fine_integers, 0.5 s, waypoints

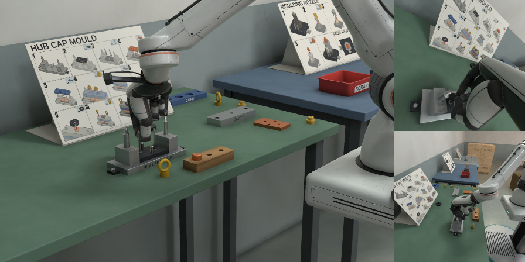R 598 295 65, 4 -4 -100, 84 -54 6, 0, tips 25 54 154, 27 76 156, 9 64 89, -14 60 79, -31 59 72. Base. Camera -550 1365 608, 63 -71 -32, -75 -67 -1
59820,29478,6545,27120,14740,327,0,2456,5381,15440,2672,7602,15634,936,6378,8910,-1416,6025,7945,-3112,5918,7215,0,0,0

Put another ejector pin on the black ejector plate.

59862,29363,5992,27061,14860,351,0,2543,5853,15266,2768,7036,15344,938,6381,8901,-1434,6060,7900,-3051,5917,7218,-11,-5,1
